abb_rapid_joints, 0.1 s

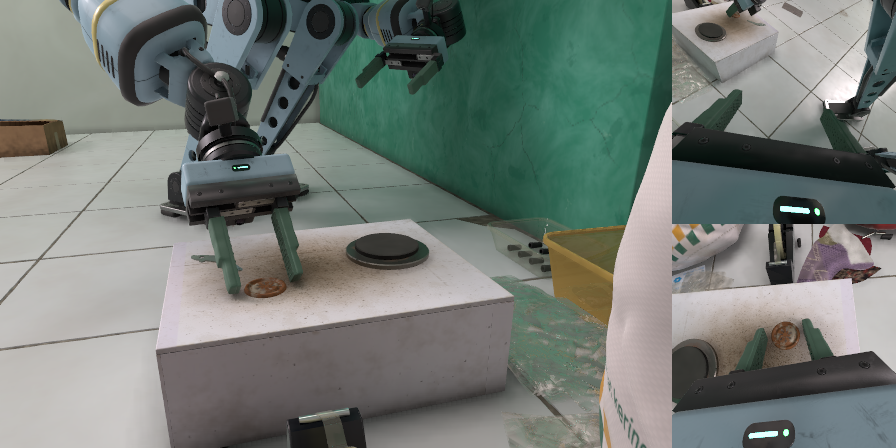R joints 40 32 -23 68 -30 -32 -89, 487 -486 120, 58 -39 -71, -55 -83 0, 50. L joints 39 8 -18 97 63 -85 93, 373 20 274, -22 -82 -52, -97 22 7, 110. Torso joints 40. Camera 772 -813 310, -50 81 -31, 85 52 -2
T_ROB_R: MoveAbsJ [39.7,32.0,-22.7,68.2,-29.9,-31.6,-88.6], vmax, fine, tool0;
T_ROB_R: g_MoveTo 49.9;
T_ROB_L: MoveAbsJ [38.9,7.6,-18.1,96.6,63.0,-84.7,93.3], vmax, fine, tool0;
T_ROB_L: g_MoveTo 110.0;
Set_torso [40.3];

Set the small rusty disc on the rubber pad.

T_ROB_R: g_MoveTo 29.9;
